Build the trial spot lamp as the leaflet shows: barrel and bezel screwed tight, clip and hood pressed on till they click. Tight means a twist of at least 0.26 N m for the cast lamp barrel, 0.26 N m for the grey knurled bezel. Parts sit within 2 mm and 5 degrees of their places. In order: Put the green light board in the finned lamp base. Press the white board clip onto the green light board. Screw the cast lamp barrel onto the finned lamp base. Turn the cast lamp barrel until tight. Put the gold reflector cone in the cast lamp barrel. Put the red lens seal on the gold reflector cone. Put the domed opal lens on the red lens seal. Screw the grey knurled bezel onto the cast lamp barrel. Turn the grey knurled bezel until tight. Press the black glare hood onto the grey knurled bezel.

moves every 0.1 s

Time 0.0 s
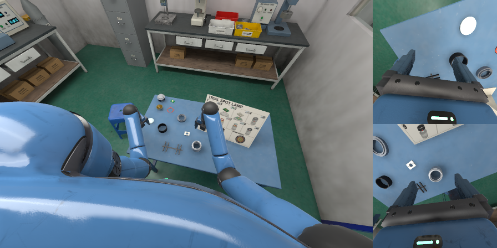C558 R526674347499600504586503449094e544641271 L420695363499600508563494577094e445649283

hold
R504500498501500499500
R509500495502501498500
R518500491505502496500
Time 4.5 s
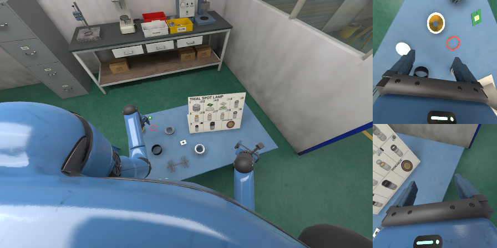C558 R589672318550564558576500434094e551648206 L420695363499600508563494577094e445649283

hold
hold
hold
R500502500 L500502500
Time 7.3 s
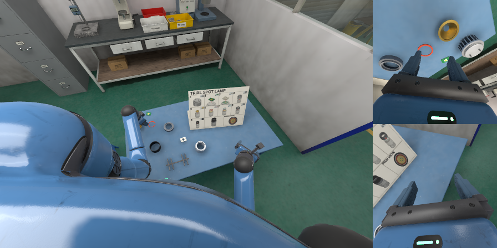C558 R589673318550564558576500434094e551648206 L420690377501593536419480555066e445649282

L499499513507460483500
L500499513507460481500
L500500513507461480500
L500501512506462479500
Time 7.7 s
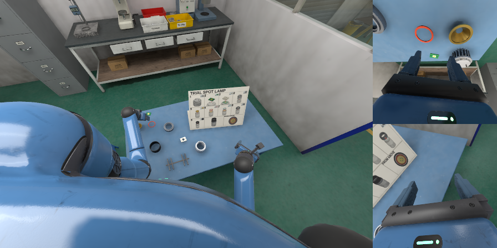C558 R589673318550564558576500434094e551648206 L419690383502589546400504497066e445649281

L500501512506462478500
L500502512507463477500
L500503512507464476500
L500503512506464475500
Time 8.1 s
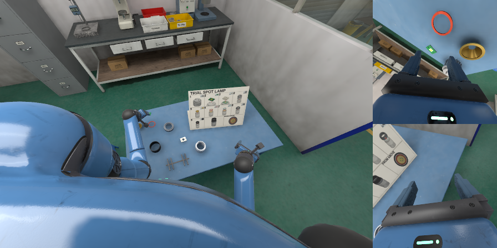C558 R589673318550564558576500434094e551648206 L419691388503583555420535452066e445649280

L499503511506465474500
L500504511506466473500
L500505511506467472500
L500505511506467471500
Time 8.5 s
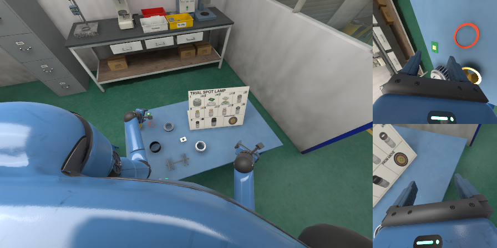C558 R589673318550564558576500434094e551648206 L419693394504575566483565426066e445649280

L499505510506468470500
L500505509506469469500
L500506508506470468500
L500506508505471468500
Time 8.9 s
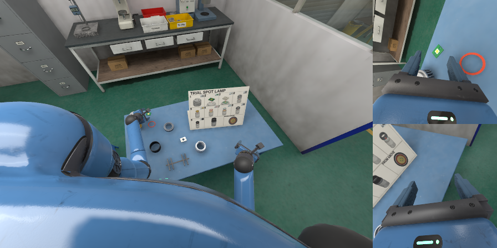C558 R589673318550564558576500434094e551648206 L419696398504567574548563440066e445649280

L500506508505472467500
L500506508506473465500
L500506507506474466500
L500506507504478470500
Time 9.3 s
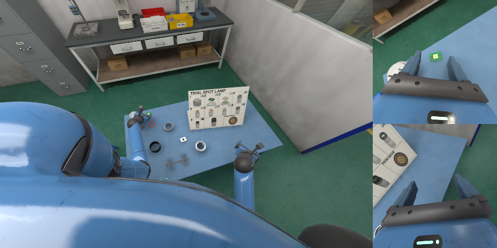C558 R589673318550564558576500434094e551648206 L419699401505558581592528474066e445649280

L500506506504484476500
L500504504503489483500
L500502502501493489500
L500501501501496494500
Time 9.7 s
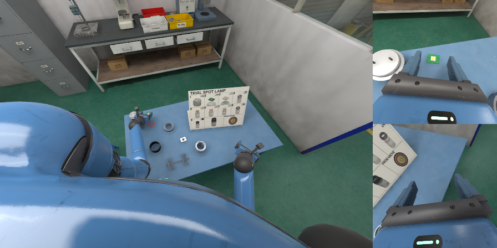C558 R589673318550564558576500434094e551648206 L419701403505553584600501493066e444649282

hold
hold
L500499500
hold
hold
